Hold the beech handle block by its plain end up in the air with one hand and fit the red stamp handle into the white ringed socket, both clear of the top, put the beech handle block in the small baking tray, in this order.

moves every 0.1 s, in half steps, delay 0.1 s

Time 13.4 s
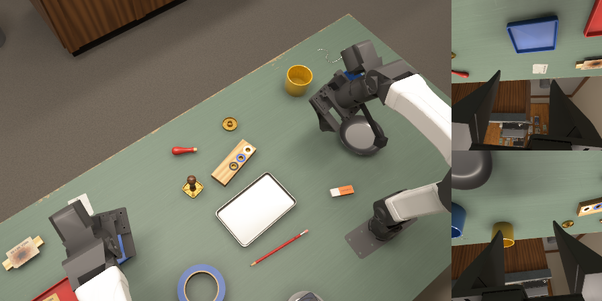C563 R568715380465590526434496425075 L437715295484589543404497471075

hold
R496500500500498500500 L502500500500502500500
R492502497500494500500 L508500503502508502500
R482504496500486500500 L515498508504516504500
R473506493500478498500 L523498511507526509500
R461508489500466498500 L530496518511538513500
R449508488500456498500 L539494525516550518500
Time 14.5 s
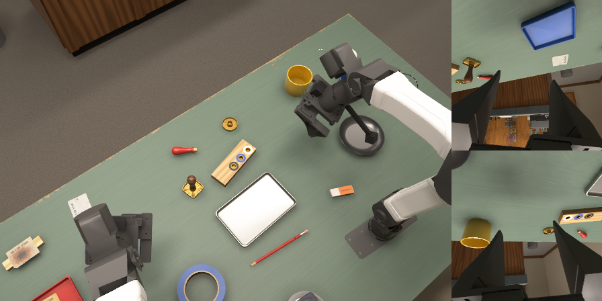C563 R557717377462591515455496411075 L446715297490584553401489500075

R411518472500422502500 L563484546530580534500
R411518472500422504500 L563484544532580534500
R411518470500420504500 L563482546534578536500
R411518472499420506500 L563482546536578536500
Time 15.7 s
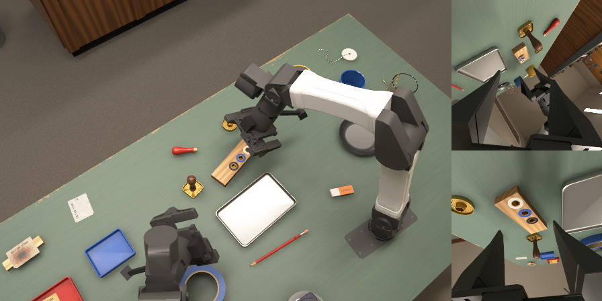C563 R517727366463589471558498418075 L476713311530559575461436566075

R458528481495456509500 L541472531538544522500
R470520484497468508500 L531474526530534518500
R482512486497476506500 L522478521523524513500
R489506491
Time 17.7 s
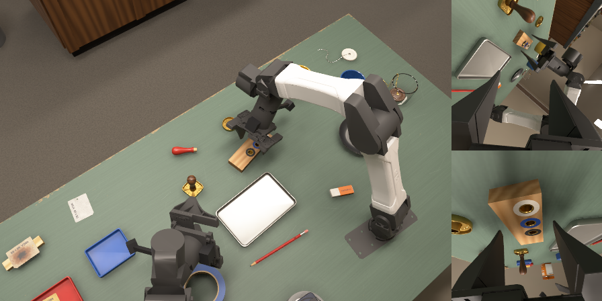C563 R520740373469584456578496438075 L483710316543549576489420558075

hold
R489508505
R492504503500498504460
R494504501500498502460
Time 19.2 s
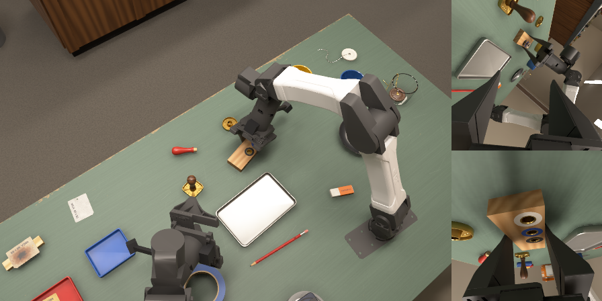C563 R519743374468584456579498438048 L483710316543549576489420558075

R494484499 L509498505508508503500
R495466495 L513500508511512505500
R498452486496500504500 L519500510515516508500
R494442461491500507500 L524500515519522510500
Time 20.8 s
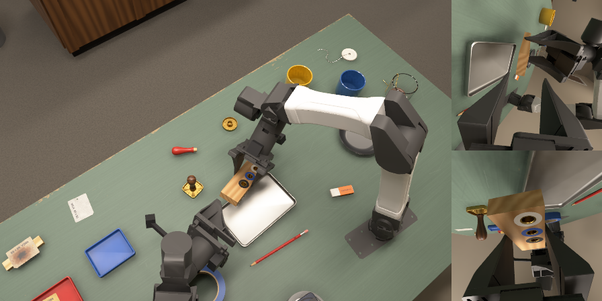C563 R512726341457561434584499445048 L495716321561538570520408533050

R493490495495502505500
hold
hold
hold
hold
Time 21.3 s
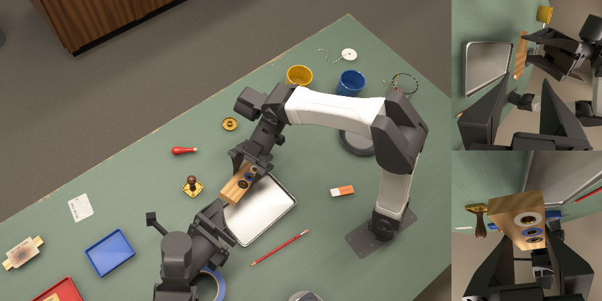C563 R512725341456560433583499445048 L495715321562536570520407530050

hold
L506498503
L507502507
L509506513502502500500
L510510519502500498500
L513514528502500498500
L514514536502498496500
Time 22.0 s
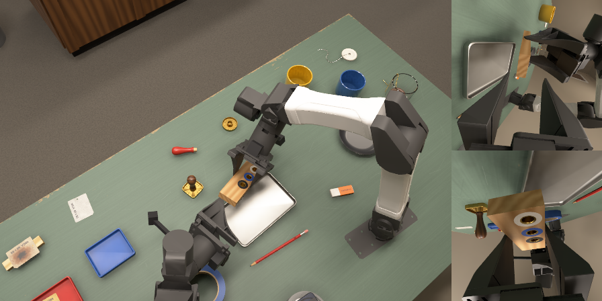C563 R512725341456560433583499445048 L496717322563537568521407532050

L517514542502498496500
L521510549505496495500
L526504553
L528504554
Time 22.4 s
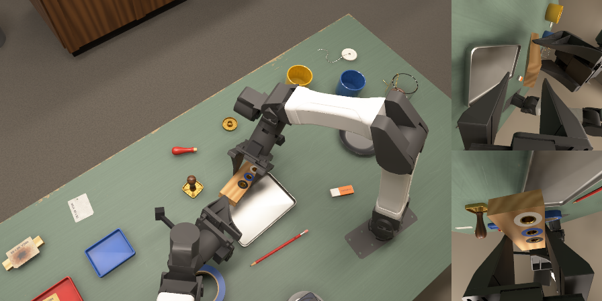C563 R512725341456560433583499445048 L499722326564539566520408535050

L526498553
L523494549
L517490542
L512490534
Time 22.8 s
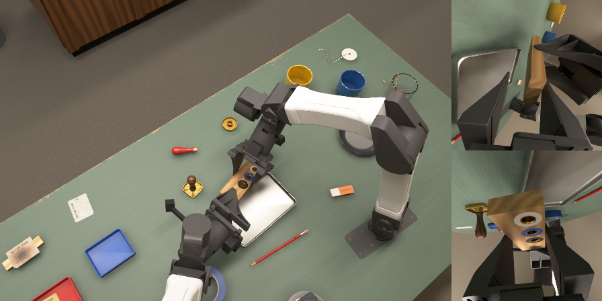C563 R512725341456560433583499445048 L504725332564538566519408534050

hold
hold
hold
L499492508502496498460
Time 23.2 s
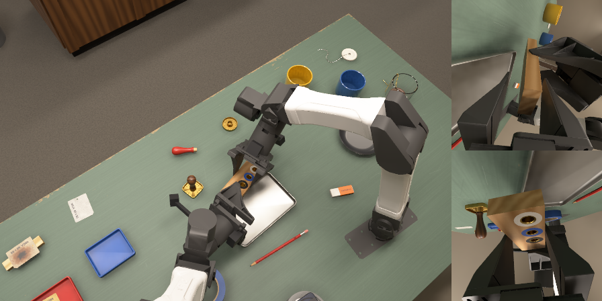C563 R512725341456560433583499445048 L506725336564537568519407533050

L499492506502496498460
L499494506502498498460
L498494504502498498474
L498496504
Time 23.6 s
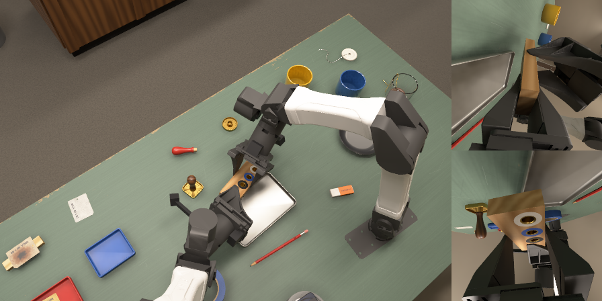C563 R512725341456560433583499445048 L506725336563536568519407532018

hold
hold
hold
R496492496498500504522
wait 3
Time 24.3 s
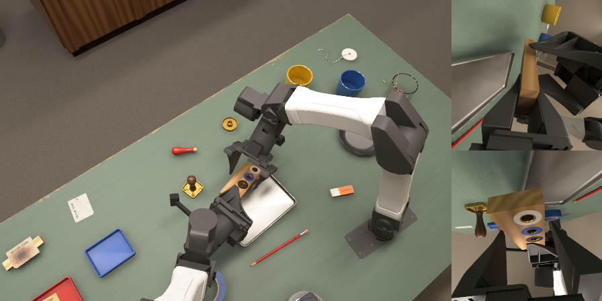C563 R511725341456560433583500445070 L506725336563536568518407532018

R498492500
R502484504
R507472511500500500500
R512458519500500498500
R503454529505506491500
R483462540510514479500
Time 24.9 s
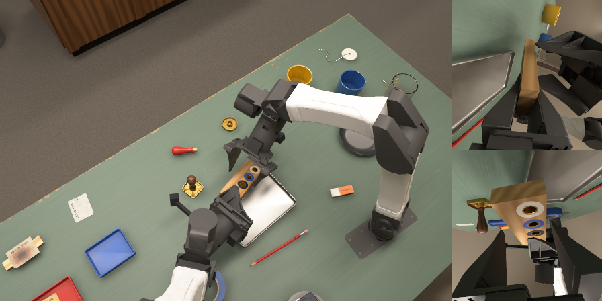C563 R511722343455560434583501444070 L506725336563536568518407532018

R454482549518526468500
R426504562525542459500
R406522566527558457500
R389534572529572461500
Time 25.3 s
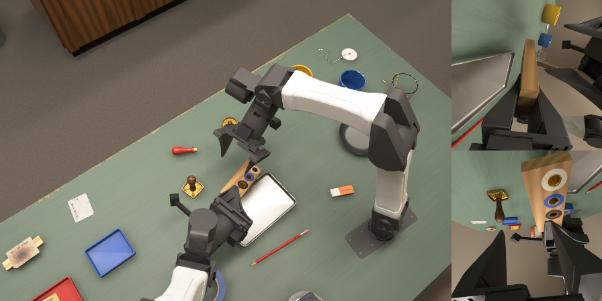C563 R504716349455567441579500439070 L506725336563536568518407532018

R380538577528582471500
R374538578526588483500
R376536576523590493490
R379536573518588502500
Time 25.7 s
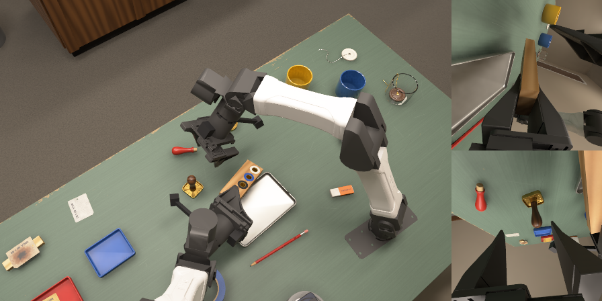C563 R488721357452580464558498418070 L506725336563536568518407533018

R392536566515580508475
R409538554511568511500
R431536542507552511500
R454532529505536511500
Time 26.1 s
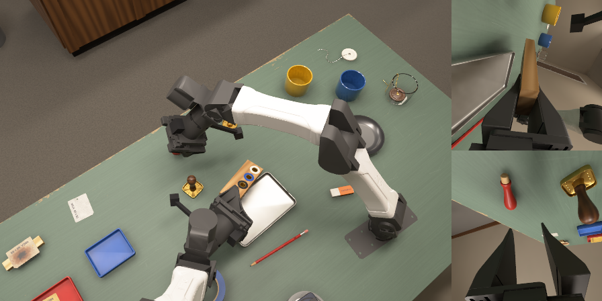C563 R472727364444582489526505404043 L506725336563536568518407533018

R472522519
hold
hold
hold
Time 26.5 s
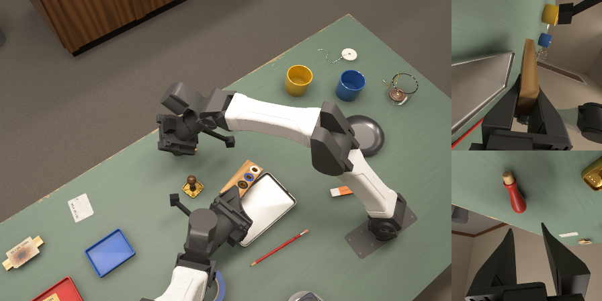C563 R468731367441581498512506401043 L506725336563536568518407533018

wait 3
R496502502
hold
hold
R496506504500500500500
R495512505
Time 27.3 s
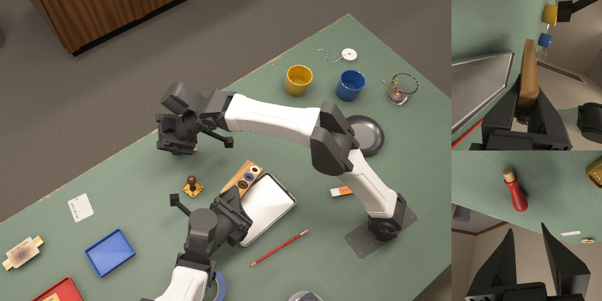C563 R467731368440580499511507401043 L506725336563536568518407533018

R497524508500496502500
R497534510500494502500
R497542510500492502500
R493542509
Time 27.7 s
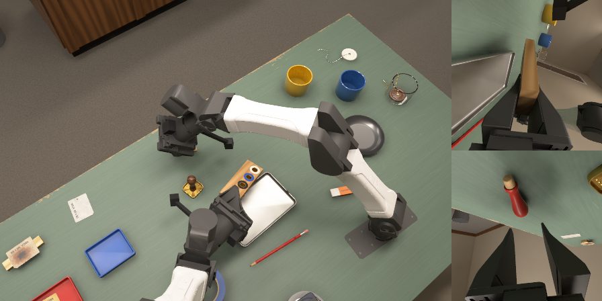C563 R467735369441580498512507401043 L506725336563536568518407533018

R493536509502492504500
R491528507
hold
hold
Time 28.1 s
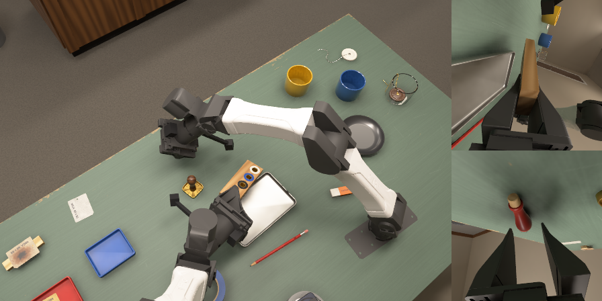C563 R468740370441580497514506401043 L506725336563536568518407533018

hold
hold
R496508502500500502500
R496510504
R495514505500504500500
